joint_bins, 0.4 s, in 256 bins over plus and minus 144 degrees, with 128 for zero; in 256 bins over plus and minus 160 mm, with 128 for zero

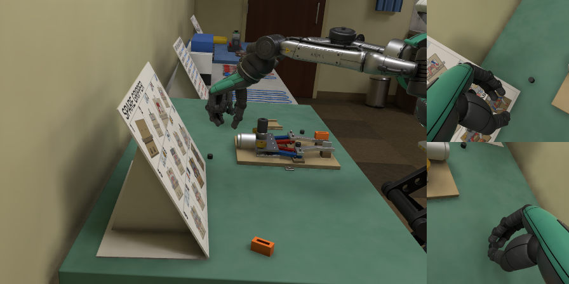R joints 112 47 -105 73 111 -50 -21, 667 -233 57, -1 0 -100, 77 64 0, 6, tips 15 36 124, 23 56 125, 6 57 125, -10 43 56, -22 42 51. L joints 117 33 -102 65 103 -55 1, 701 145 135, 0 0 -100, -86 51 0, 25, tips 15 -27 124, 24 -67 125, 6 -67 125, -10 -40 66, -21 -39 60. Torso joints 179. Base. Camera 745 1142 446, -1 -94 -35, -100 -1 5

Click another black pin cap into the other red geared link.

135 131 122 147 118 132 147 0 128 128 128 128 128 128 128 128 128 128 128 128 128 128 128 128 128 128 128 128 128 128 67 128 128 128 128 128 128 128 128 128 128 128 128 128 128 128 129 128 128 128
